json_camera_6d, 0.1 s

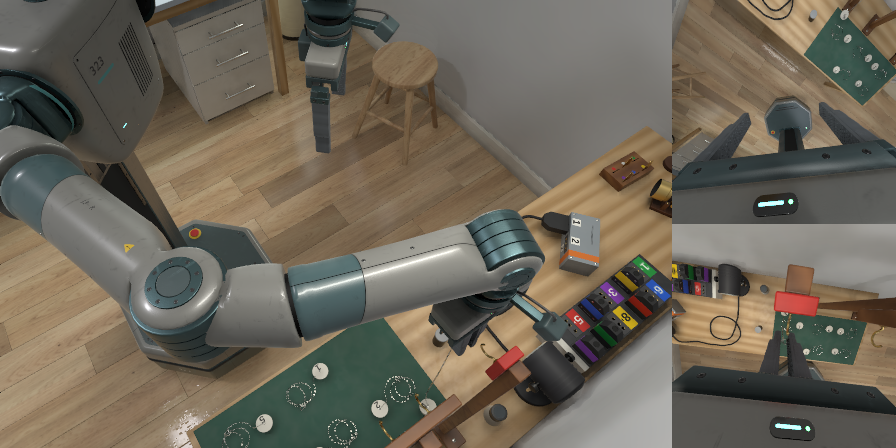R 194 179 712, 6 59 81, -83 48 -28, 12. L -8 -189 815, 0 52 86, -19 84 -51, 128. Camera 1849, -1 -52 -86
{"right": {"position": [0.194, 0.179, 0.712], "rotation": [0.555, 0.652, -0.517, -0.829, 0.482, -0.283], "gripper": 0.012}, "left": {"position": [-0.008, -0.189, 0.815], "rotation": [0.982, 0.158, -0.101, -0.187, 0.842, -0.507], "gripper": 0.128}}

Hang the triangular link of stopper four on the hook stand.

{"right": {"position": [0.194, 0.173, 0.700], "rotation": [0.554, 0.651, -0.519, -0.830, 0.481, -0.283], "gripper": 0.010}, "left": {"position": [-0.008, -0.189, 0.815], "rotation": [0.982, 0.157, -0.102, -0.187, 0.841, -0.508], "gripper": 0.128}}
